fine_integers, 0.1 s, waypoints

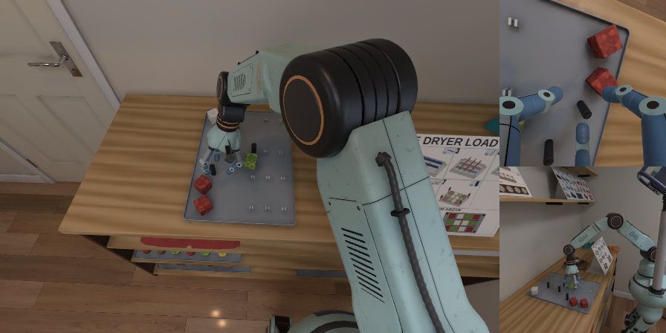R 424 379 101, -24 21 -95, 20 97 16, 54, tips 0 -35 147, 30 17 146, -30 17 147. Base. Camera 39 221 698, 55 9 -83, 16 -99 0
42404,37936,10082,-2557,-28567,-2702,5390,0,-3523,14654,3004,1696,14625,-3049,1745,14672,0,0,0

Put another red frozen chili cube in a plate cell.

38798,42854,9435,-407,-28103,-2722,5373,0,-3508,14651,3030,1702,14629,-3142,1784,14706,-28,-22,0
